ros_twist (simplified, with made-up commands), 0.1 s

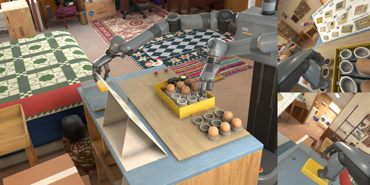R 735 -571 902, 17 -5 -98, 93 -31 18, 22, tips 16 20 123, 26 72 125, 6 44 75, -13 40 67. L 486 -44 909, 0 0 -100, -94 -33 0, 52, tips 16 -13 124, 27 -81 125, 6 -82 125, -13 -40 66. Base. Camera 1539 757 1704, -54 -67 -51, -74 66 -9

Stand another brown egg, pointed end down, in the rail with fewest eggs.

right_twist: {linear: {x: 0.000, y: 0.000, z: 0.000}, angular: {x: 0.00, y: 0.00, z: 0.00}}
right_gripper: {position: 0.022}
right_thumb: {thumb_x: 0.000, thumb_y: 0.000, thumb_z: 0.000}
right_index: {index_x: 0.000, index_y: 0.000, index_z: 0.000}
right_middle: {middle_x: 0.000, middle_y: 0.000, middle_z: 0.000}
right_ring: {ring_x: 0.000, ring_y: 0.000, ring_z: 0.000}
left_twist: {linear: {x: -0.004, y: 0.242, z: -0.061}, angular: {x: 0.00, y: 0.00, z: 0.00}}
left_gripper: {position: 0.052}
left_thumb: {thumb_x: 0.000, thumb_y: 0.000, thumb_z: 0.000}
left_index: {index_x: 0.000, index_y: 0.000, index_z: 0.000}
left_middle: {middle_x: 0.000, middle_y: 0.000, middle_z: 0.000}
left_ring: {ring_x: 0.000, ring_y: 0.000, ring_z: 0.000}
cmd_vel: {linear: {x: 0.000, y: 0.000}, angular: {z: 0.00}}
